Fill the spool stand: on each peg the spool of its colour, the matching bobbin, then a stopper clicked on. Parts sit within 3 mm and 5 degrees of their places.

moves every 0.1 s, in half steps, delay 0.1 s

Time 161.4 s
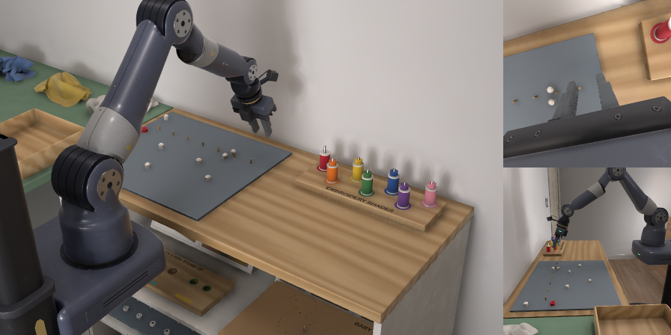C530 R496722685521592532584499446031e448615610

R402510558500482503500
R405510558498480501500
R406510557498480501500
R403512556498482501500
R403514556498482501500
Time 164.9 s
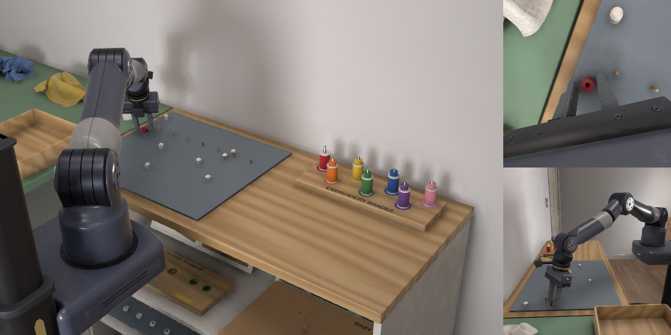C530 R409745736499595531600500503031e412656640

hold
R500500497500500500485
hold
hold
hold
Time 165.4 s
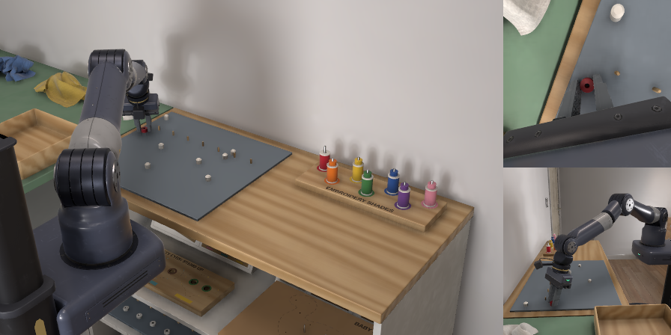C530 R409745736499595531600500503020e412656640

hold
R502492499500500500495
R503486497
R513476491500502500500
R528468484500506500500
R552464471500510500500
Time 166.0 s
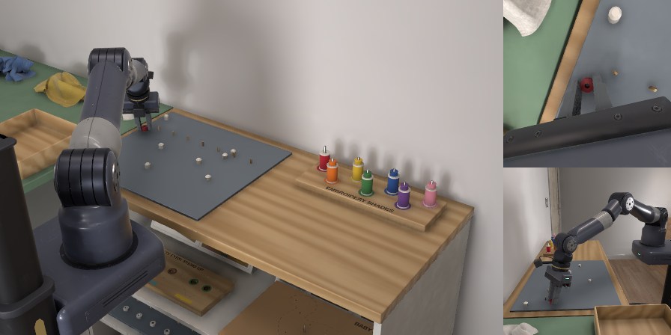C530 R411742735499595531600500502020e414652639

R576466459500514500500
R593468452500516500500
R596472449500516500500
R600472448500518500500
R599474447499518498500
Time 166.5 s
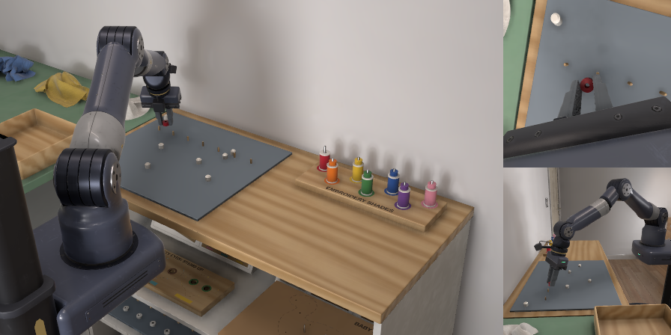C530 R433734725503595531599501488020e425636632

R598476448499518498500
R598476448500518500500
R600478448500520500500
R600478448500520500500
R599480447500518500500
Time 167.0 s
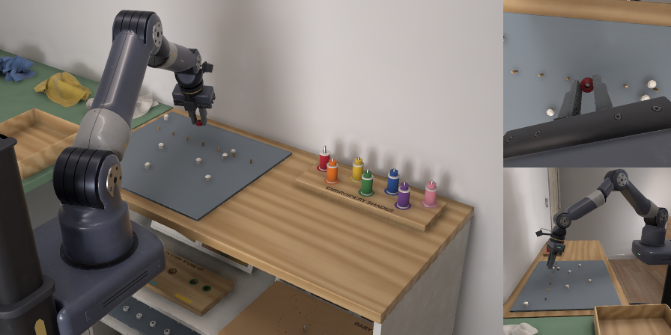C530 R460728711509595530596500470020e437627624

R599480447499518498500
R599480447499518498500
R599480447500518500500
R601482445500518500500
R599484447500518500500
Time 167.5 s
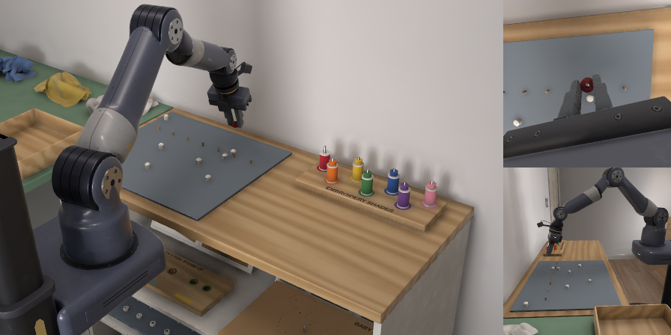C530 R487724698513595527589500455020e449623617

R600484448502520499500
R600484448502520499500
R602486447499518498500
R599488447499518498500
R601488445500520500500
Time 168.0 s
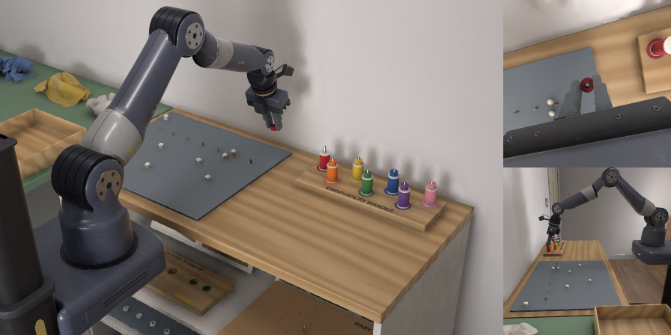C530 R515720685518595525580500440020e461624610

R595490448500518500500
R590496452500516500500
R581500457502516499500
R562504465499512498500
R541506478499508498500
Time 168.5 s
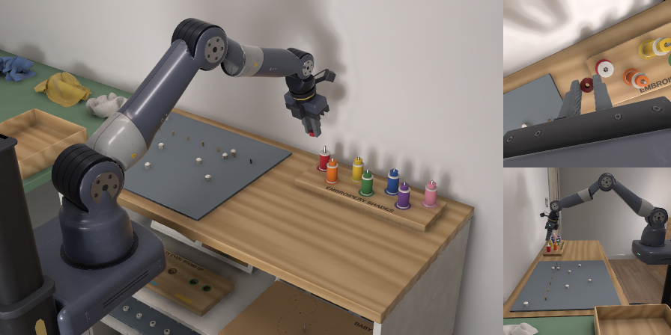C530 R537719673521595522570501429020e470629606

R521506487
R508504493
hold
hold
hold
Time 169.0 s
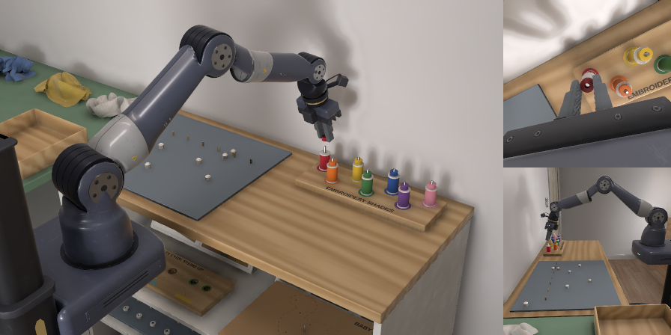C530 R543721670523595521568500426020e473632605

hold
hold
hold
R497500500
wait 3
R499508498
R499518498
R500520497
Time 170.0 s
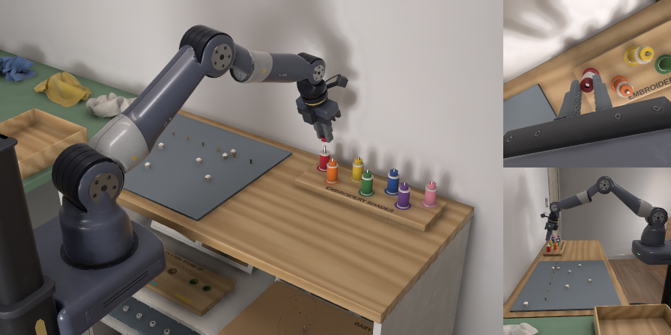C530 R543722670523595521568500426020e473633605

R502514499
R500512500
R499512498
R499516498
R499520498
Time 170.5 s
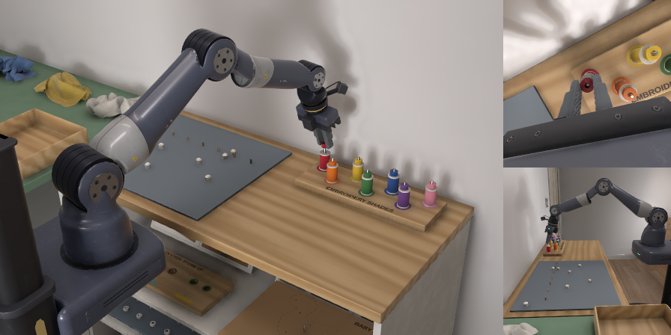C530 R543726670523595521568500426020e474635606

R499516498
R499510498
hold
hold
hold
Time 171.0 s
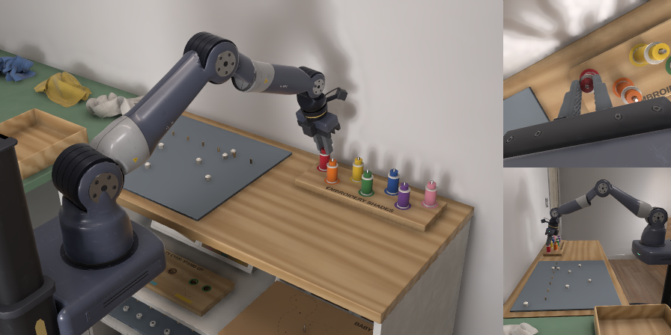C530 R543730670523595521568500426020e475636606

R499498498500500500511
hold
hold
hold
R500496497
R500490497
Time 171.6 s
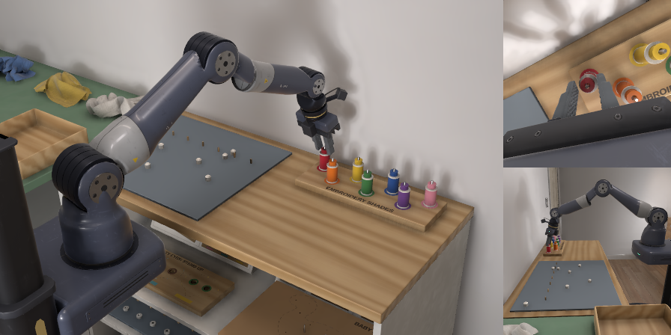C530 R543730670523595521568500426031e475636606

R497478500
R493462504502500499500
R476458518503496497500
R449462536503490497500
R426472552505486496495
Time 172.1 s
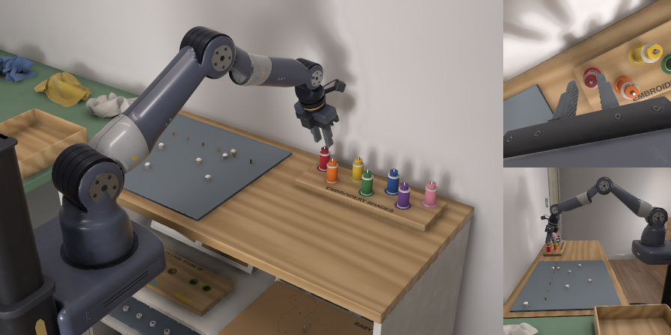C530 R539723673523595522569500428031e470630607

R416482562506484495500
R411492565506482495500
R408498568506482495500
R407500567505482496500
R408502565506482498500
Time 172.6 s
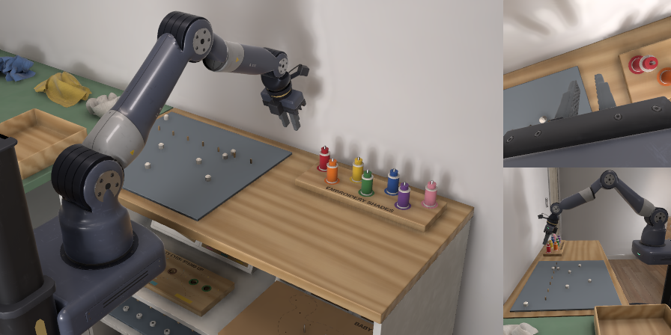C530 R516720690524592531580500440026e458625613

R410506564507484496500
R408508568507484496500
R410508567507482496500
R408510565507482496500
R410510564507482496500
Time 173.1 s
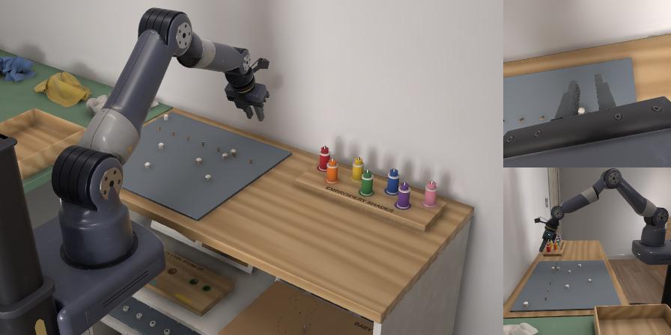C530 R491722708521589540588500453026e447626620

R408510565509482498500
R410512564509482498500
R408514565509484498500
R410516564507484496500
R408516565509482498500
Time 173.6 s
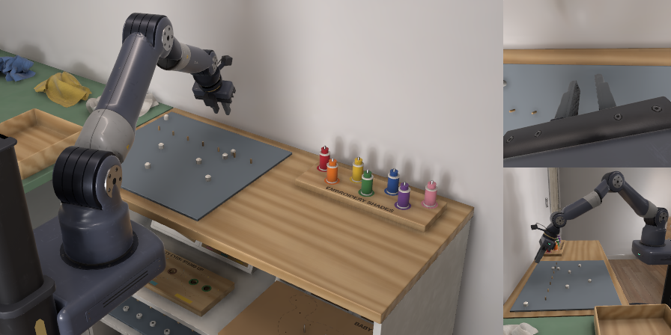C530 R466726726517586548595500468026e436633629

R410516564507482499500
R411518563507482499500
R410520564509482498500
R411520563510484499500
R413522559508484501500
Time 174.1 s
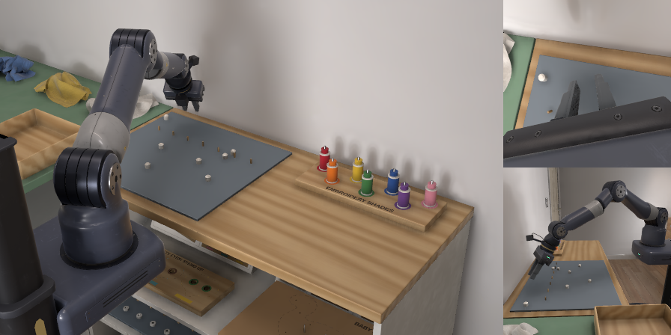C530 R442732744509582556599500484026e425647637

R424524552507486499500
R437524543507488499500
R457520529504492499500
R475514516503494500500
R488510508
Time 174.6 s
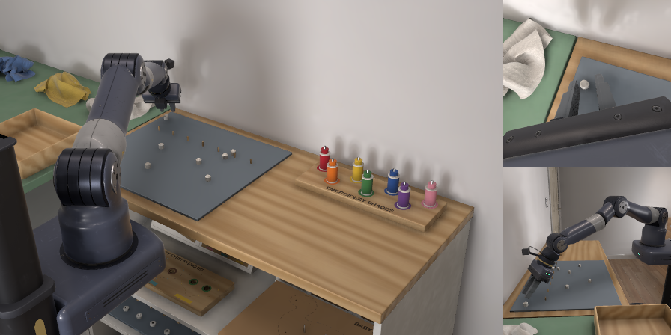C530 R424738756504579561600500494026e419662641

hold
R500500497
R500496497
hold
hold
hold
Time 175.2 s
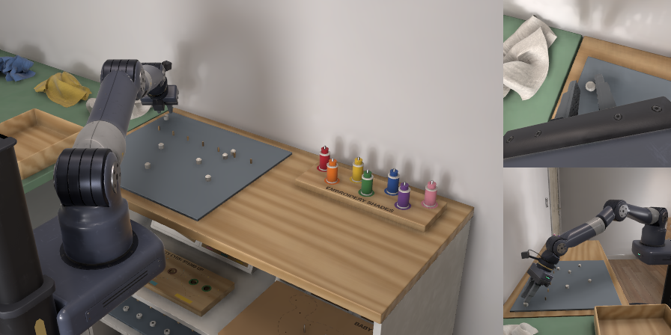C530 R424739757503579561600500495026e419663642

hold
R502496496
hold
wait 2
R502506496
R502514496
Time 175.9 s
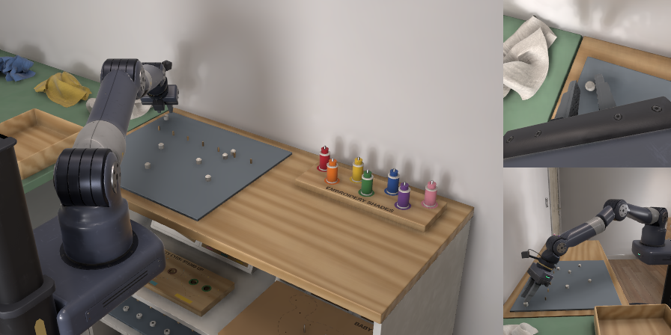C530 R424739757503579561600500495026e419662642

R502520496
R502520499
R502514499
R500506497
hold
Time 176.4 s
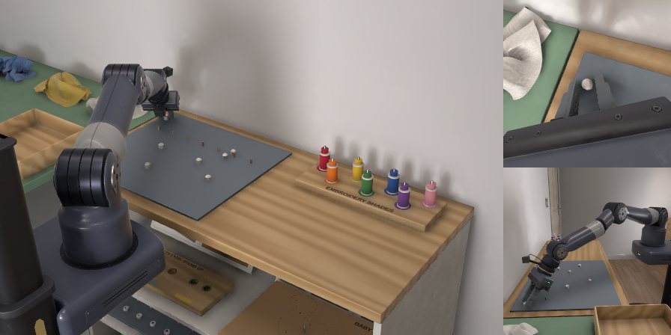C530 R424744757503579561600500495026e419666642

hold
hold
R502498499500500500474
hold
R500498497
hold
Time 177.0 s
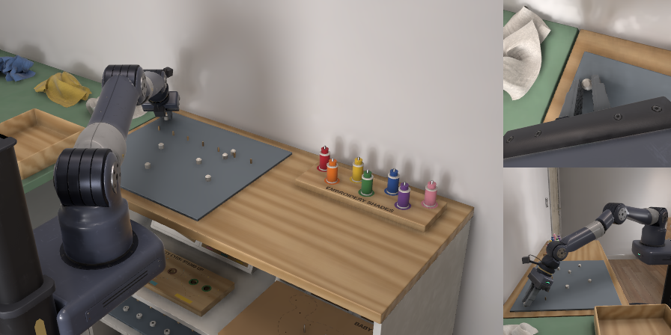C530 R424744757503579561600500495015e419666642

R500494497
R500490497
R506484492
R517476486500502500500
R536470472500508500500
